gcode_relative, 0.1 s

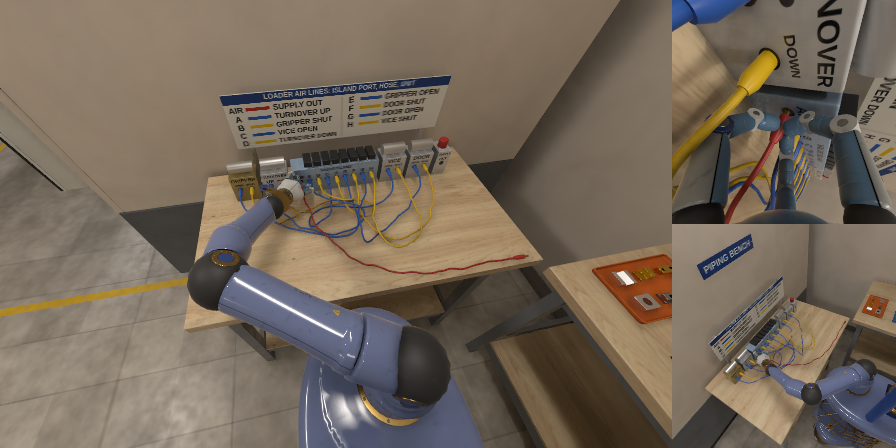R 716 119 63, 80 -39 -46, 11 -65 75, 7, tips 0 -14 135, 6 4 131, -10 9 135. Base. Head -12 52. Camera 13 136 710, 60 -13 -79, -21 -98 0

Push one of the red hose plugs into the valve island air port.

G91 G1 X0.0 Y0.0 Z0.0 A0.0 B0.0 C0.0 S0.0
